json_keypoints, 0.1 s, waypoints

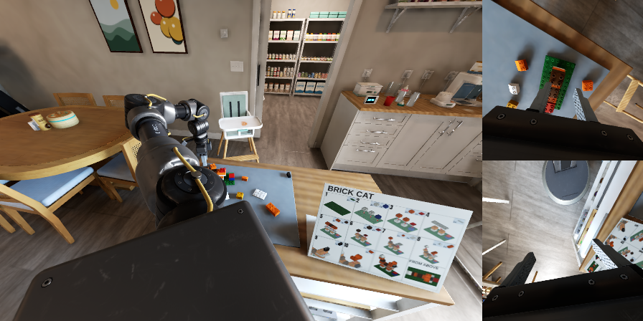R 363 -131 370, 0 0 -100, 0 100 0, 110. L 166 780 143, 1 0 -100, 29 96 0, 44. Base. Head 67 39. Camera 82 78 692, 30 72 -63, 92 -39 0
{"right": {"points": [362.9, -130.8, 489.8, 363.0, -195.7, 369.8, 363.0, -65.7, 369.9]}, "left": {"points": [165.0, 780.0, 263.4, 174.9, 810.5, 143.5, 156.6, 749.6, 143.4]}, "base": [0.0, 0.0, 0.000], "head": [1.171, 0.679]}

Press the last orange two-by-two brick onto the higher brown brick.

{"right": {"points": [364.7, -128.8, 489.1, 364.6, -193.7, 369.1, 364.6, -63.7, 369.2]}, "left": {"points": [201.5, 825.0, 240.8, 205.3, 856.6, 120.8, 199.0, 793.4, 120.8]}, "base": [-0.1, 0.0, -0.001], "head": [1.161, 0.680]}
